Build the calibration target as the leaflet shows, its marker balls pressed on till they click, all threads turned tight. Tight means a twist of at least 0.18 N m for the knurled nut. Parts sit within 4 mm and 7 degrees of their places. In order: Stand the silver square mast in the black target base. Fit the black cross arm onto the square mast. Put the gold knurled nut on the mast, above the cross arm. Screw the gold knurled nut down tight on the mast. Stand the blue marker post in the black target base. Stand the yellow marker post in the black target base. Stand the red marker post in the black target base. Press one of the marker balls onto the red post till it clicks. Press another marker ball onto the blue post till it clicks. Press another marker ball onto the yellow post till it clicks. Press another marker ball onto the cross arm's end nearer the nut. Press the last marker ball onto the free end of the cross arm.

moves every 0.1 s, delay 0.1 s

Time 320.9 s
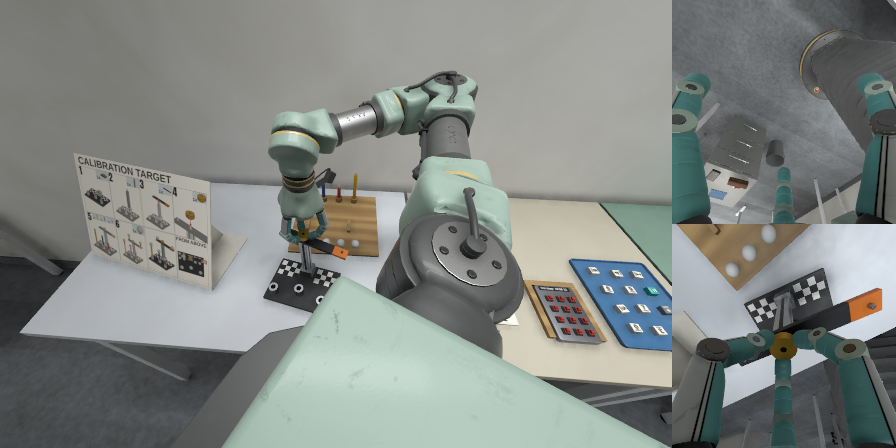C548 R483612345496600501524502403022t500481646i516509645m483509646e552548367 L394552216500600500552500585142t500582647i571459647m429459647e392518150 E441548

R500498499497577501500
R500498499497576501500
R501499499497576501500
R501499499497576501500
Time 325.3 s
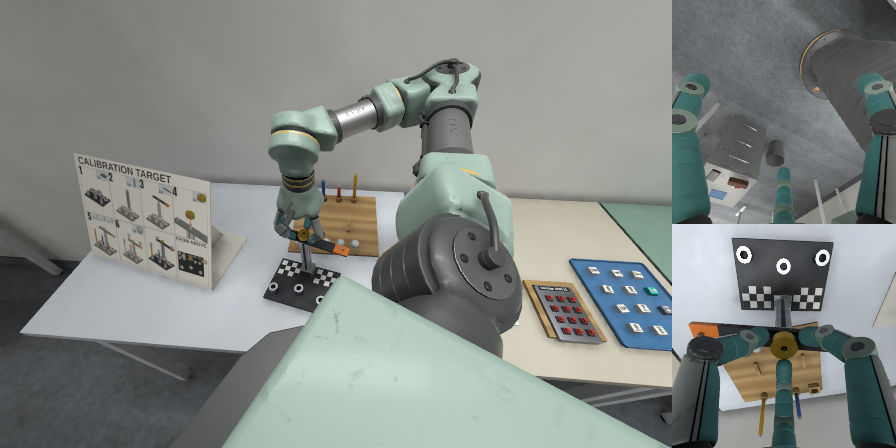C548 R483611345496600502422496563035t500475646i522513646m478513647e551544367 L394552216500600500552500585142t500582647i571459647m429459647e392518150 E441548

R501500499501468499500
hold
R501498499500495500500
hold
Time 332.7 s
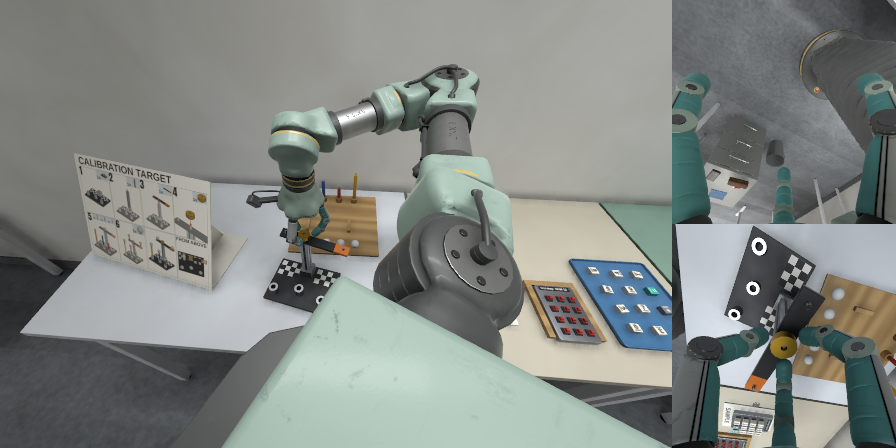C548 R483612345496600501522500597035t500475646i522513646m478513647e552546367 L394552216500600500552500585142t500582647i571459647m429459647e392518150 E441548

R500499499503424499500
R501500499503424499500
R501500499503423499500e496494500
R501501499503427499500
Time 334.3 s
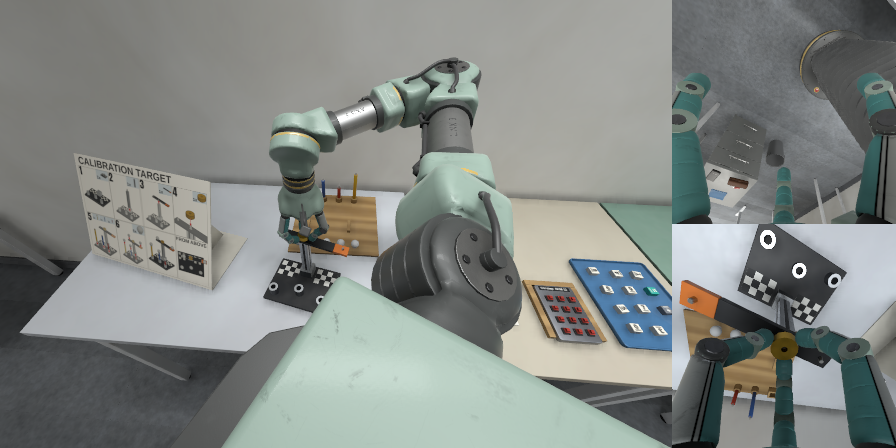C548 R483612345496600501406496534025t500480647i519511646m483511647e552543367 L394552216500600500552500585142t500582647i571459647m429459647e392518150 E441548

R501499499499539500500t500504498i495497498m506495497
R501499499498555501500t500509496i490495495m511493494
R501499499498567501500t500510496m512492494
R501498499497572501500i490496495
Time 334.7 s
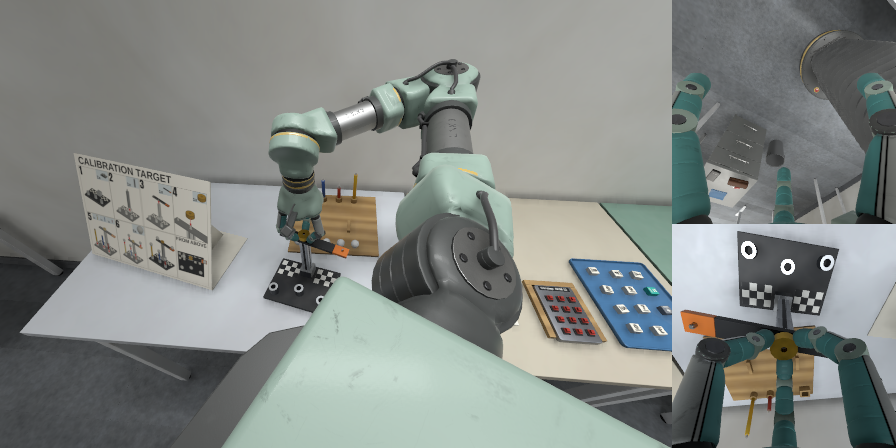C548 R483612345496600501428496569023t500481646i517509646m484510646e551544367 L394552216500600500552500585142t500582647i571459647m429459647e392518150 E441548

R501498499497575501500
R501498500497576501500e499500500
R500498500497576501500
R500498499497576501500
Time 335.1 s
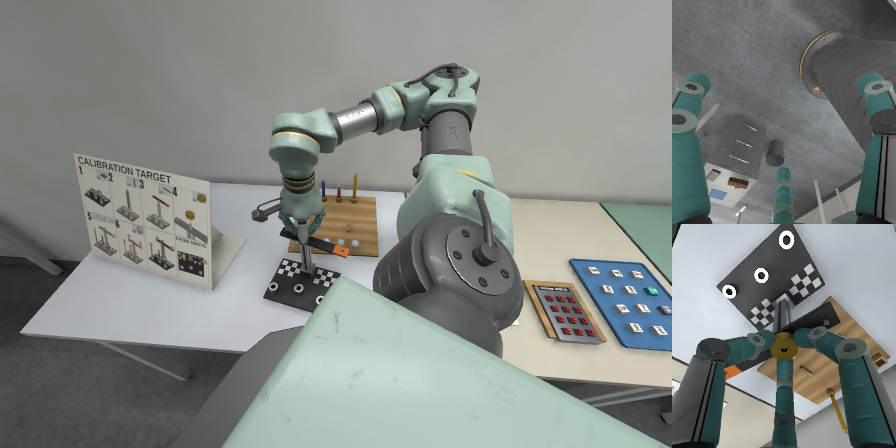C548 R483612345496600501498499600022t500481646i517509646m484510646e552545367 L394552216500600500552500585142t500582647i571459647m429459647e392518150 E441548

R500498499497576501500
R501498499498576501500i490497495m510491495
R501498499498576501500
R501498499498576501500
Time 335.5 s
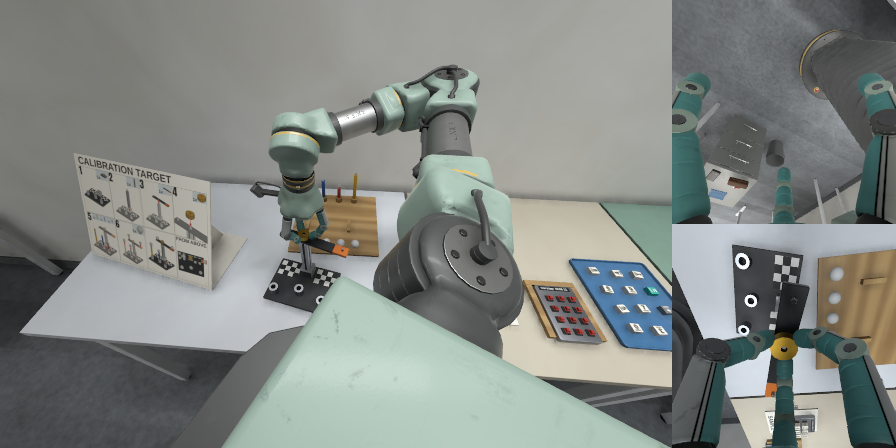C548 R483612345496600501571502571022t500481646i517509646m484510646e552546367 L394552216500600500552500585142t500582647i571459647m429459647e392518150 E441548

R501498499497576501500
R501498499497576501500e498501500
R501498499497576501500
R500498499497576501500
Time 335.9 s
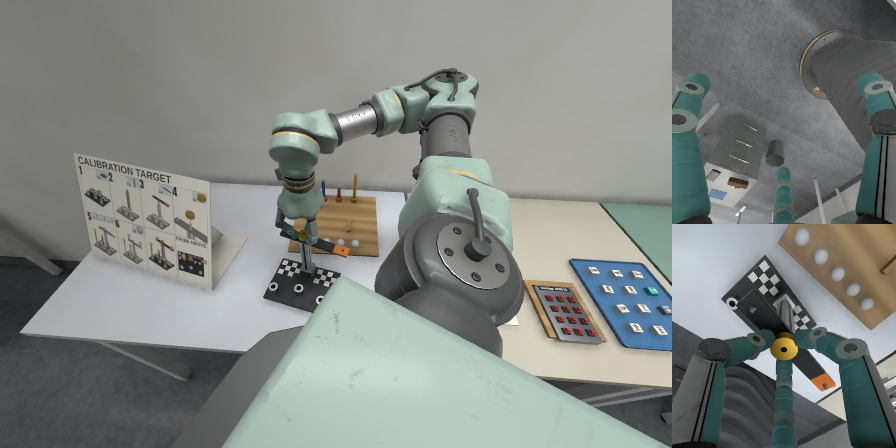C548 R483612345496600501600504498022t500481646i517509646m483510646e552547367 L394552216500600500552500585142t500582647i571459647m429459647e392518150 E441548

R500498499497576501500
R500498499497577501500
R501498499497577501500
R501498499498576501500e498501500
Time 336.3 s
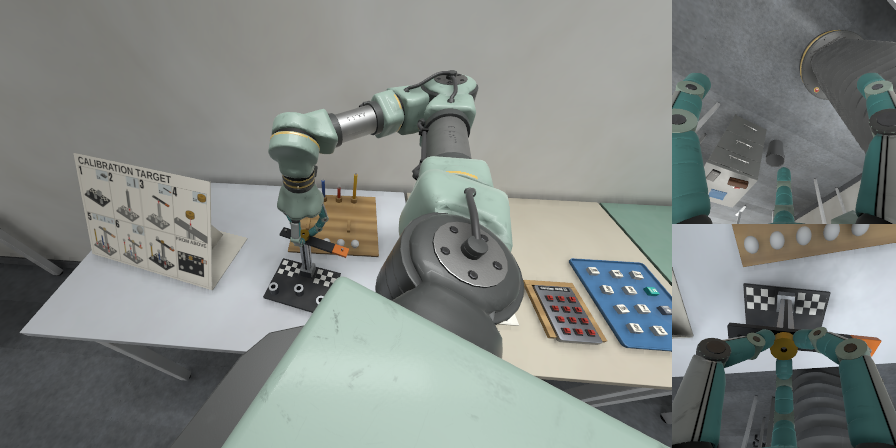C548 R483612345496600501568503426022t500481646i517509646m483510646e552548367 L394552216500600500552500585142t500582647i571459647m429459647e392518150 E441548

R501498499498576501500
R501498499497576501500
R501498498497576501500
R501498498497576501500
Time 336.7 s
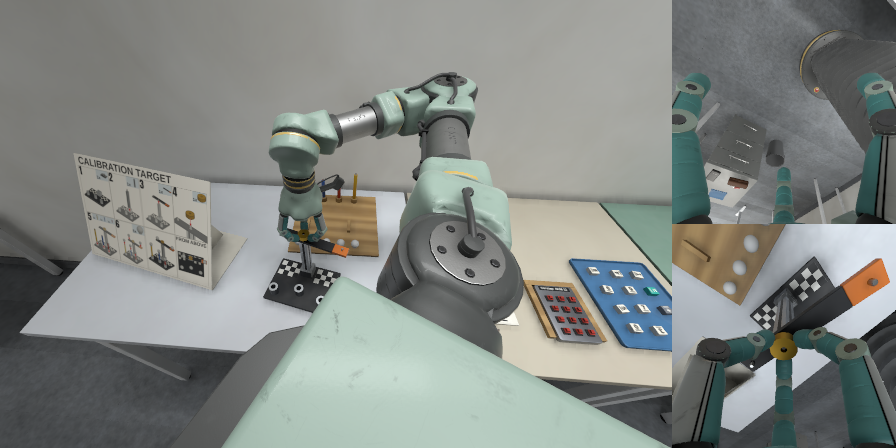C548 R483612345496600501494501400022t500481646i516509645m483510647e552549367 L394552216500600500552500585142t500582647i571459647m429459647e392518150 E441548

R501498499497576500500
R500498499497576501500e497501502
R500498499497576501500
R501498499497573501500
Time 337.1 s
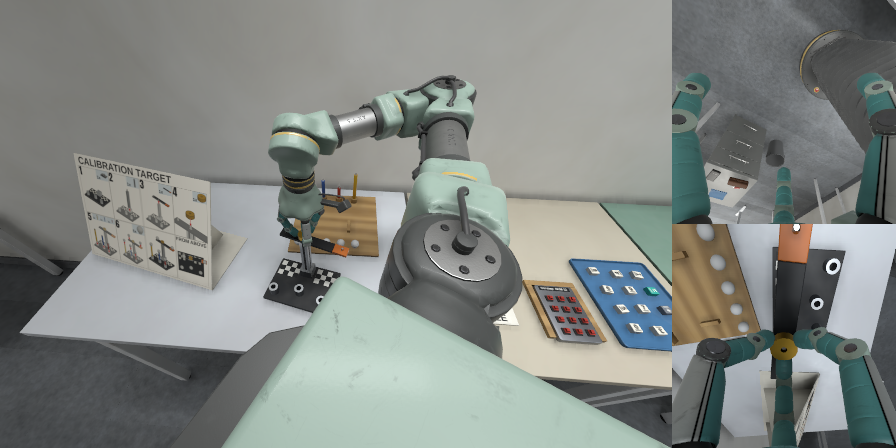C548 R483612345496600501424498435022t500481646i516510646m483510647e552550367 L394552216500600500552500585142t500582647i571459647m429459647e392518150 E441548

R501498499498554501500m510491494
R501498499499532500500
hold
R500498499500505500500
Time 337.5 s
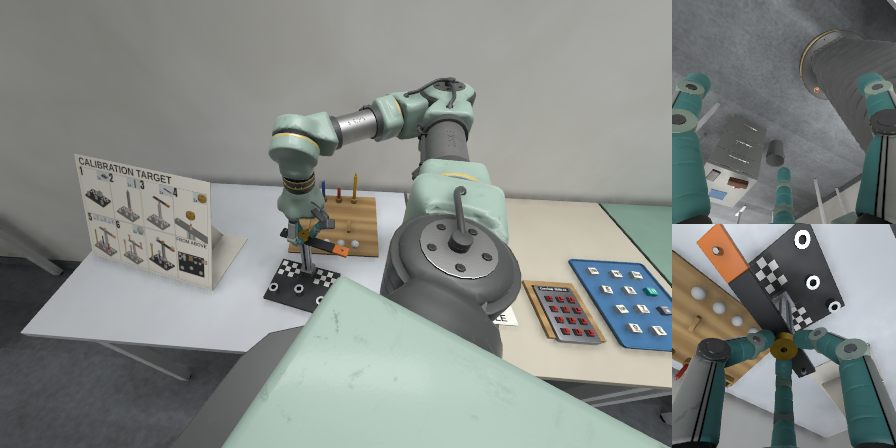C548 R483613345496600501401496485022t500481646i516510646m483509647e552551367 L394553216500600500552500585142t500582647i571459647m429459647e392518150 E441548

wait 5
R501498498
hold
R502497498
hold
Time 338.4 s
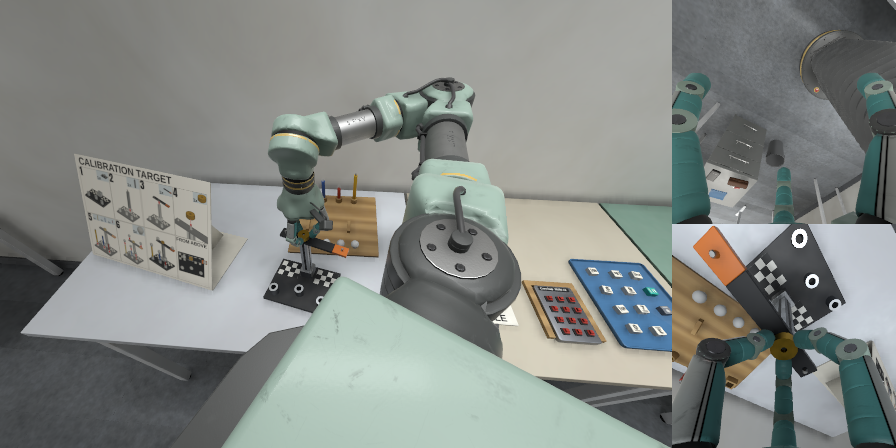C548 R483613345496600501401496488022t500481646i516510646m483509646e552551367 L394553216500600500552500585142t500582647i571459647m429459647e392518150 E441548

hold
hold
R500498499500498500500t500506497i494497497m509494495
R500498499500496500500t500502499i498499499m503498499
R500498499500489500500t500499500i501500500m499500500
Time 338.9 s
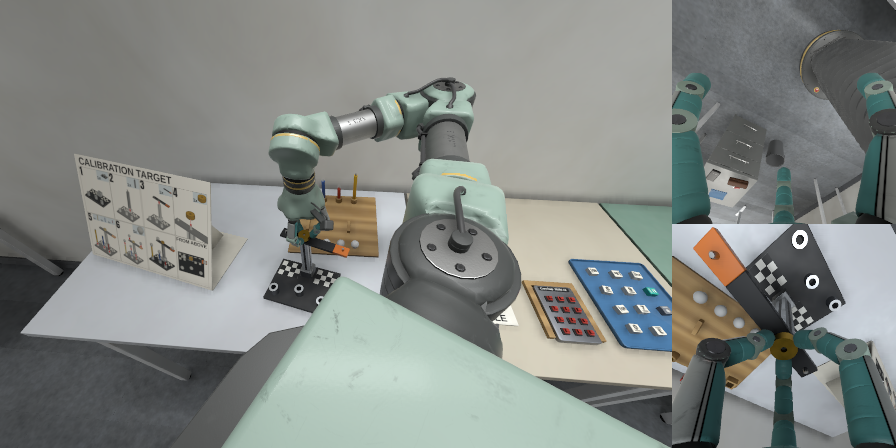C548 R483613345496600501401496487022t500481646i516510646m483509646e552551367 L394553216500600500552500585142t500582647i571459647m429459647e392518150 E441548

R501498499501480500500t500498500i502501500m498501500
R501498499501463500500t500497500i503502500m497502500
R501498499502446500500t500496500i503502500m497502500
R501499499503434499500m497502500e498495501 Le500500501
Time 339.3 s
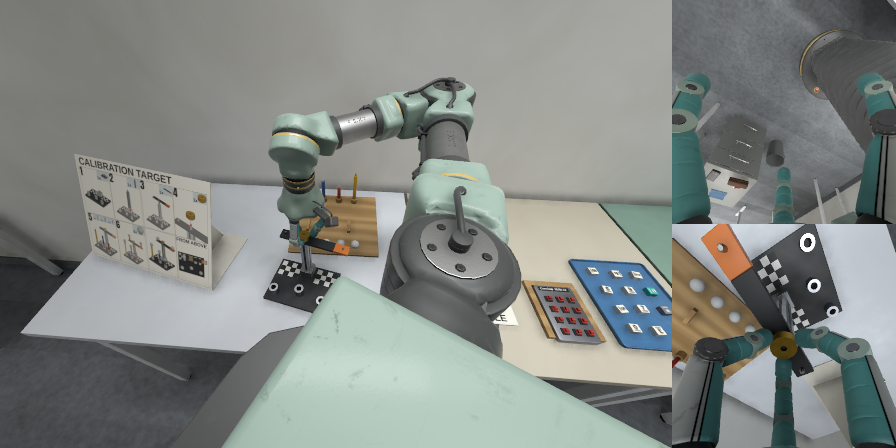C548 R483613345496600501405497469027t500478646i519511646m481510647e552551367 L394553216500600500552500585142t500582647i571459647m429459647e392518150 E441548

R501499499503427499500
R500499499503425499500t500499500i502501501
R500499499503424499500t500499500m499501500
R500499499503424499500
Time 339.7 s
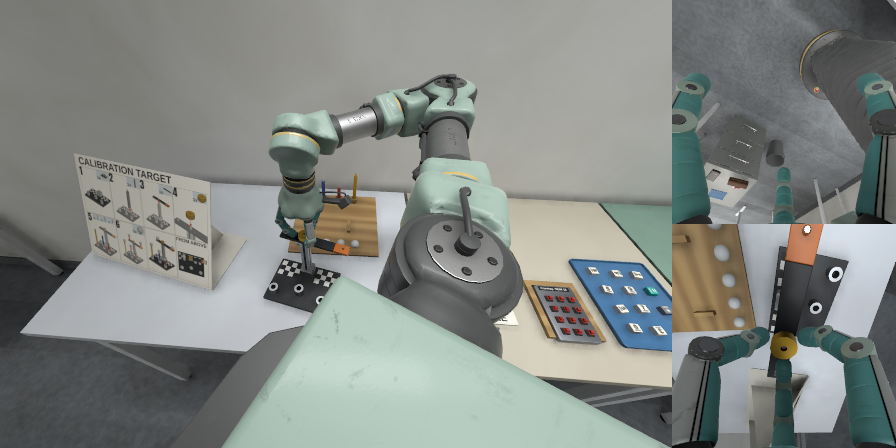C548 R483612345496600501449499414033t500475647i521512646m478512647e552549367 L394552216500600500552500585142t500582647i571459647m429459647e392518150 E441548

R501499499503423499500
R501499499503423499500
R501499499503423499500e498496500
R501499499503423499500
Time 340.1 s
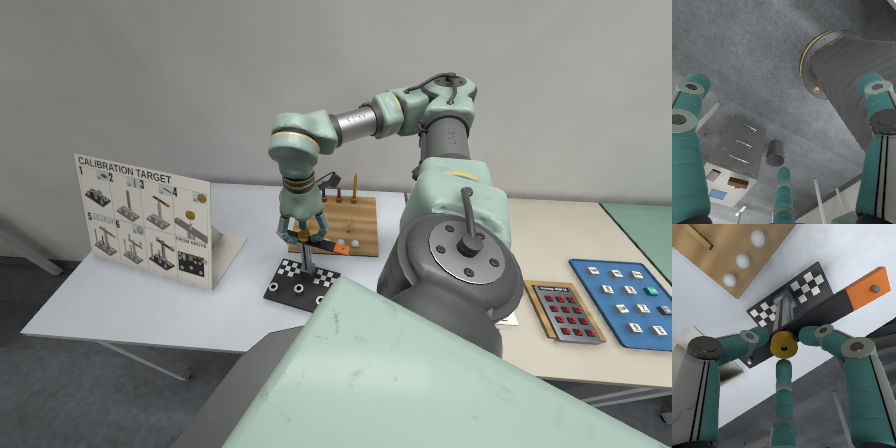C548 R483612345496600501527502404035t500474647i522513647m477513647e552549367 L394552216500600500552500585142t500582647i571459647m429459647e392518150 E441548

R500498499503423499500
R500499499503424499500
R500499499503424500500
R501499499503424500500e499495500 Le500500501
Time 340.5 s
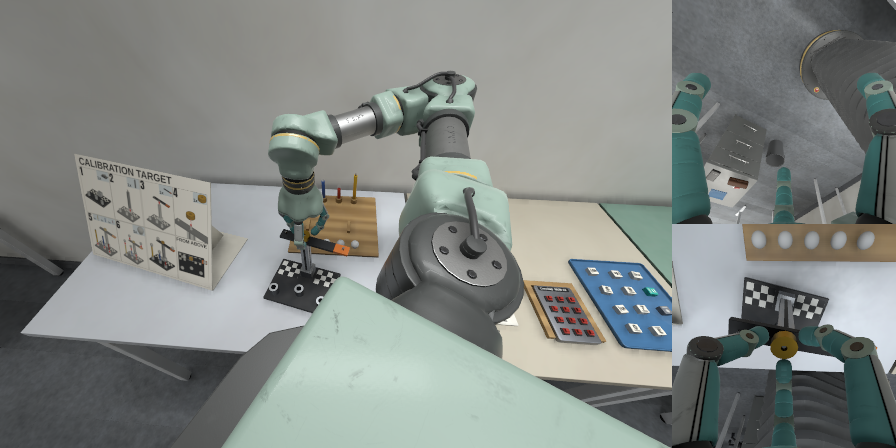C548 R483613345497600501589504454035t500474647i522513647m477513647e552548367 L394553216500600500552500585142t500582647i571459647m429459647e392518150 E441548

R501499499503423500500
R501498499503423499500
R501498499503423499500
R500499499503423499500
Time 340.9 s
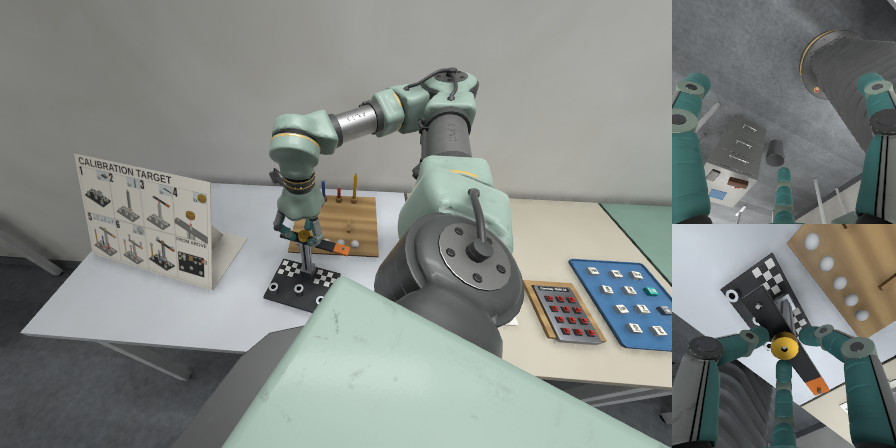C548 R483613345496600501594503533035t500474647i522513647m477513647e552547367 L394552216500600500552500585142t500582647i571459647m429459647e392518150 E441548

R500499499503424499500
R500499499503424499500
R501499499503424499500e498493500
R501499499503423499500
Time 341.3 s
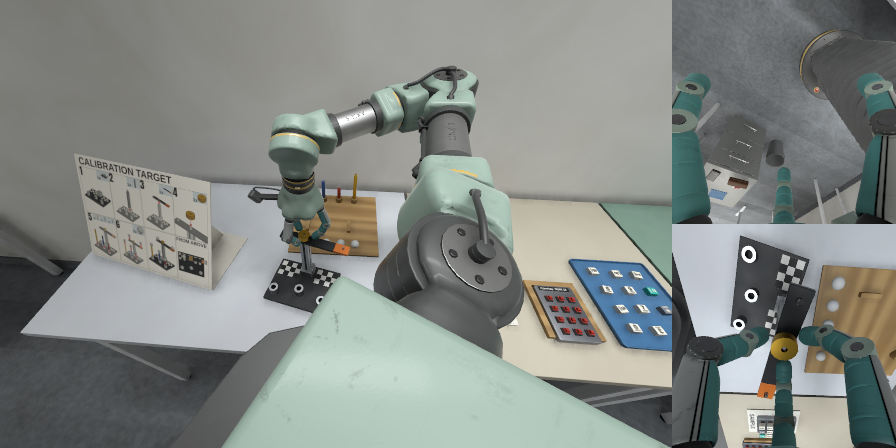C548 R483613345496600501542500591035t500474647i522513647m477513647e552546367 L394552216500600500552500585142t500582647i571459647m429459647e392518150 E441548

R501499499503423499500
R501498499503423499500
R501499499503423499500
R500498499503423499500
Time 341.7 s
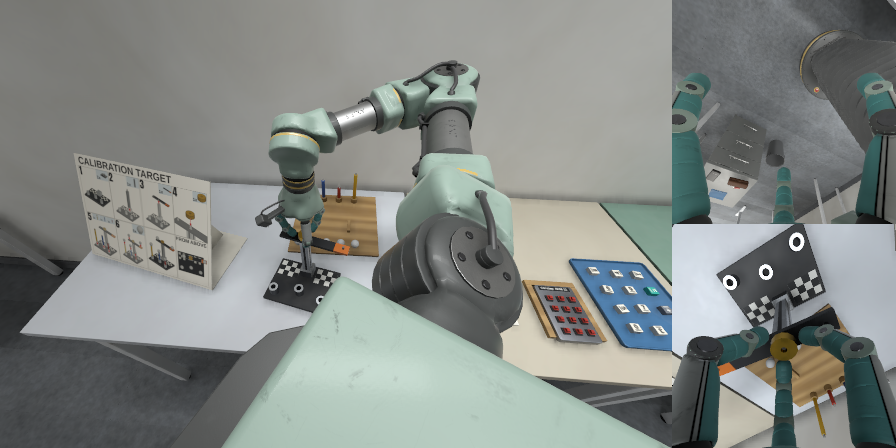C548 R483612345496600501462497593035t500474647i522513647m477513647e551544367 L394552216500600500552500585142t500582647i571459647m429459647e392518150 E441548

R501499499503427499500
R501499499502446499500
hold
hold
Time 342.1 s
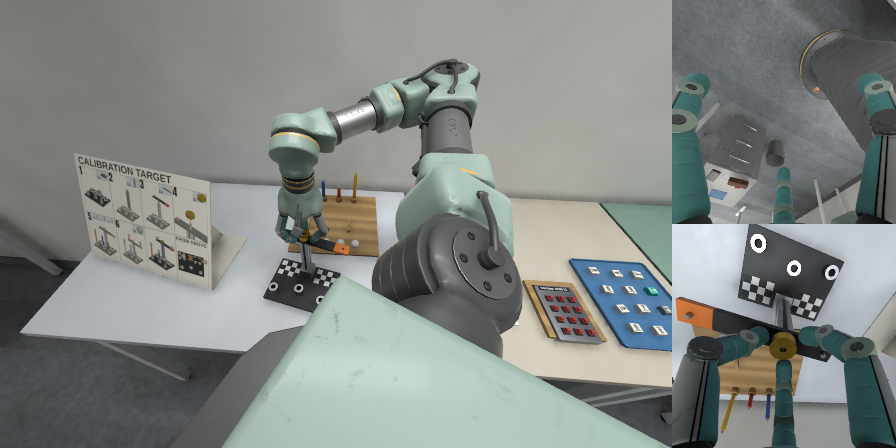C548 R483612345496600501409496541035t500474647i522513647m477513647e551544367 L394552216500600500552500585142t500582647i571459647m429459647e392518150 E441548

R500499499500495500500
hold
hold
hold
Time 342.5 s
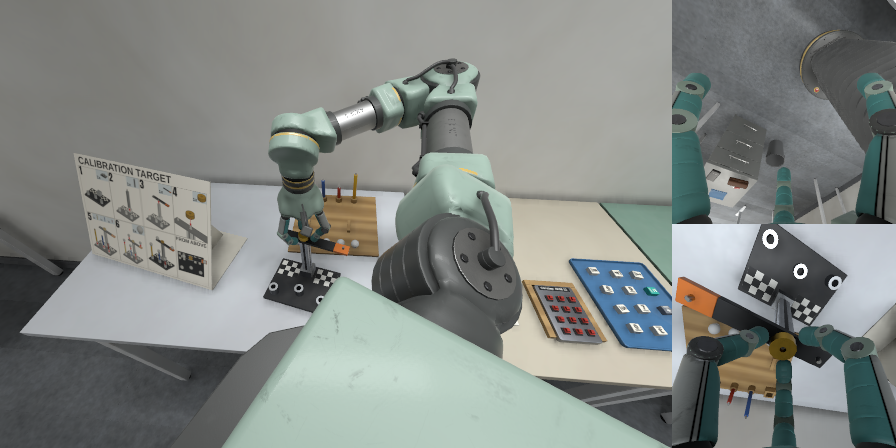C548 R483612345496600501404496529035t500474647i522513647m477513647e551544367 L394552216500600500552500585142t500582647i571459647m429459647e392518150 E441548

R501498499
hold
R501498499500501500500t500505500i496497500m505497500
R501499499500502500500
R501499499500503500500t500505500i495497500m505497500
R501499500500504500500t500505500i495498500m505497500
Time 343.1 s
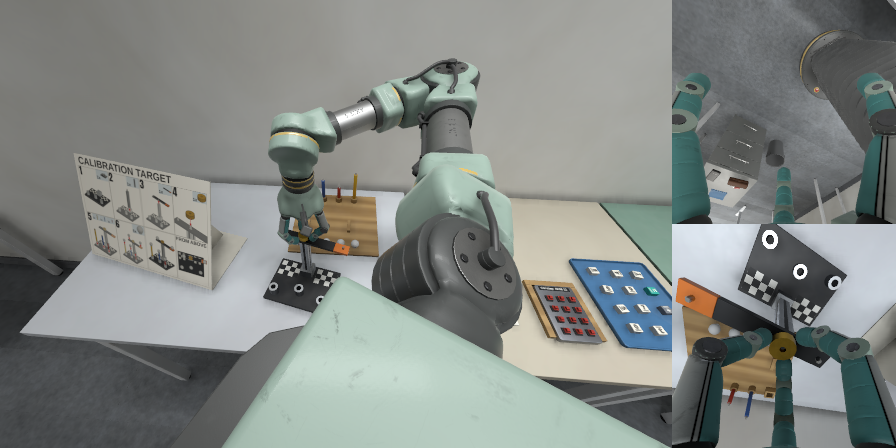C548 R483612345496600501405496530027t500478647i519511647m481511647e551544367 L394552216500600500552500585142t500582647i571459647m429459647e392518150 E441548

R501499500500509500500t500503499i496498498m504498498
R501499499500516500500t500507497i491495495m510494495
R501499499499531501500t500511494i485492491m515490491
R500498499498548501500t500512494i485492492m516490491e497499500
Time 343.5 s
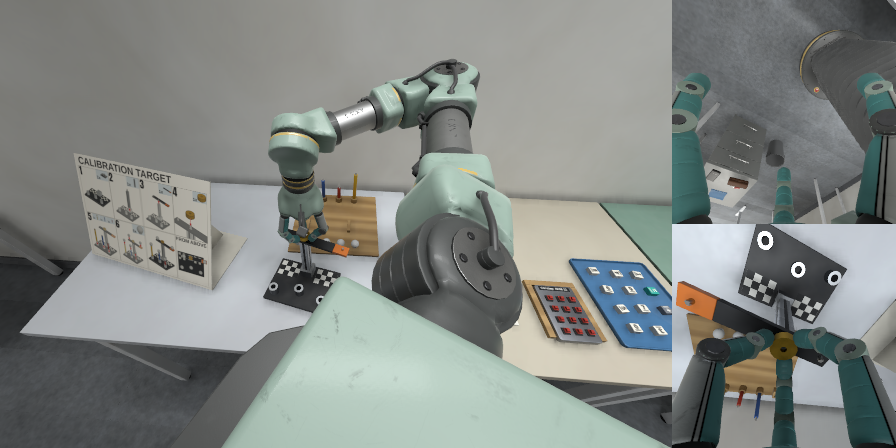C548 R483612345496600501409496541023t500480646i517509646m483510647e551544367 L394552216500600500552500585142t500582647i571459647m429459647e392518150 E441548

R501498499498563501500
R501498499497572501500m515490492
R501498499497576501500
R501498499497578501500m514490492
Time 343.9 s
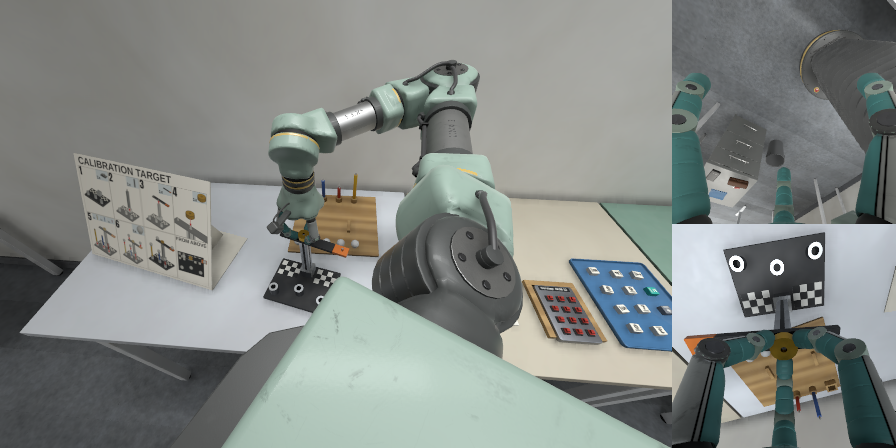C548 R483613345496600501451497587022t500481646i516509646m484510646e551544367 L394552216500600500552500585142t500582647i571459647m429459647e392518150 E441548

R500498499497579501500
R500498499498579501500
R500498499497579501500e497500500
R501498499497578501500t500512494i484492491m515489491
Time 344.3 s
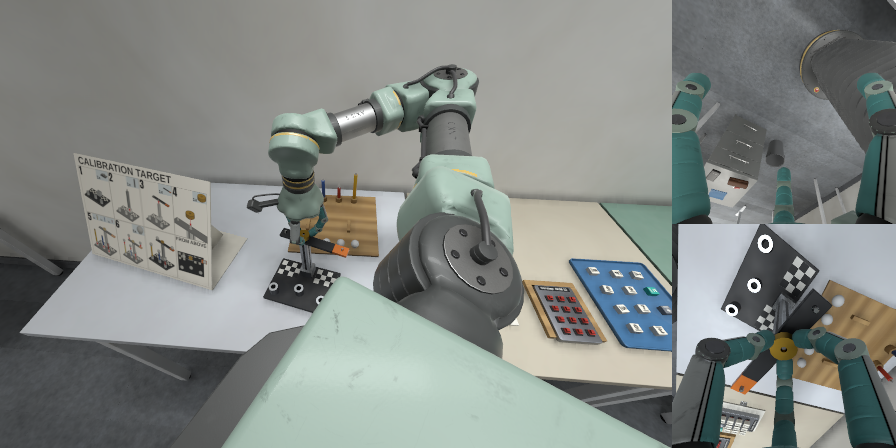C548 R483613345496600501531500595022t500481646i516509646m484510646e552546367 L394552216500600500552500585142t500582647i571459647m429459647e392518150 E441548

R501498499497578501500t500511495i485493493m514489492
R501498499497578501500
R501498499497579501500
R500498499498579501500
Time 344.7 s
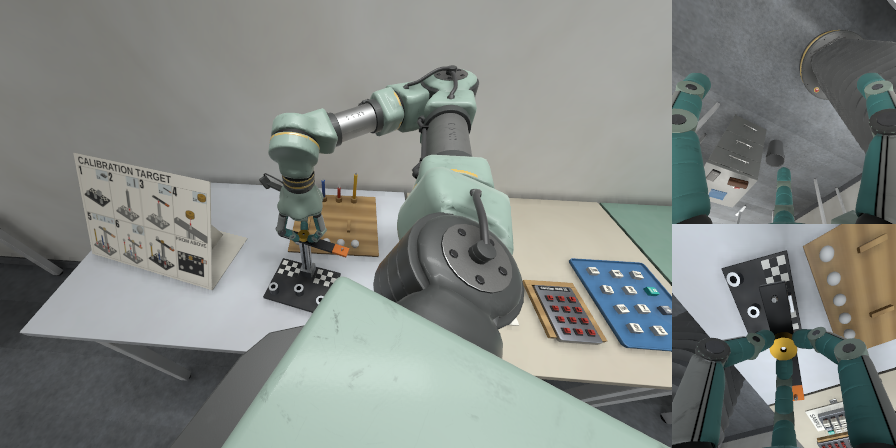C548 R483612345496600501591503541022t500481646i516509646m484510646e552546367 L394552216500600500552500585142t500582647i571459647m429459647e392518150 E441548

R501498499497579501500
R501498498497578501500t500513494i483492491m516489491
R501498498497578501500i484493492m515489491e498501500
R500498499497578501500t500512495i486493493m514490492
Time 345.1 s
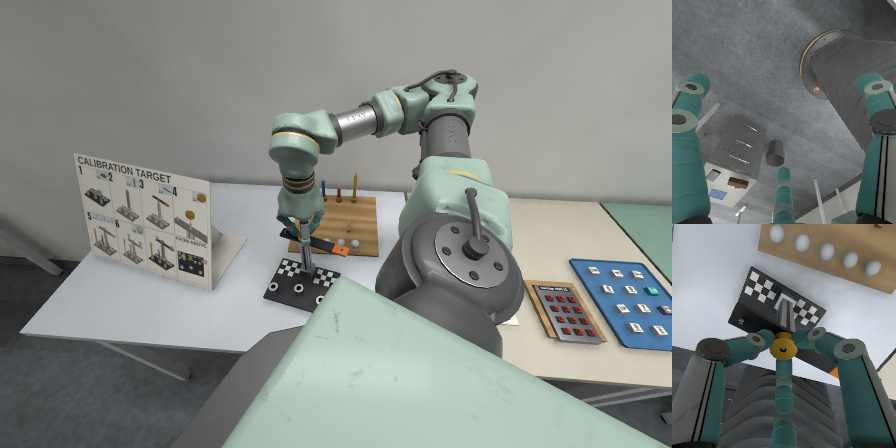C548 R483612345496600501592504460022t500481646i516509646m484510646e552548367 L394552216500600500552500585142t500582647i571459647m429459647e392518150 E441548

R500498499497579501500
R500498499497579501500
R501498499497579501500
R501498499497579501500
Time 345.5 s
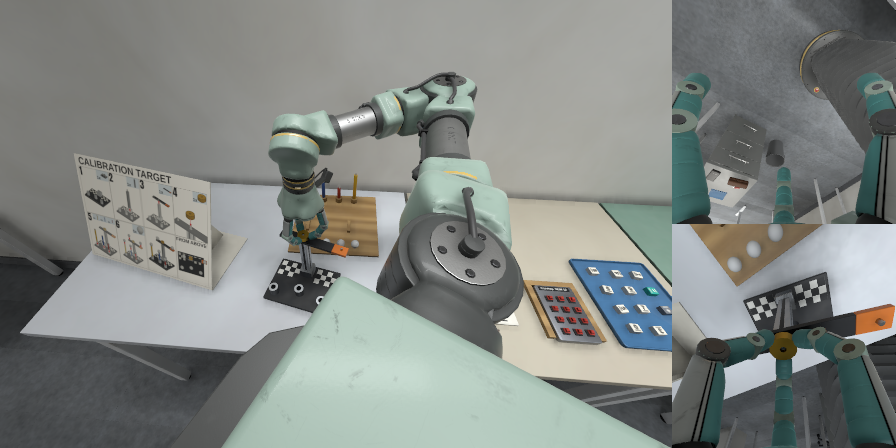C548 R483613345496600501532502405022t500481646i516509646m484509646e552549367 L394552216500600500552500585142t500582647i571459647m429459647e392518150 E441548

R501498499497579501500t500512494e498501501
R501498499497578501500
R501498499497578501500
R501499499497578501500
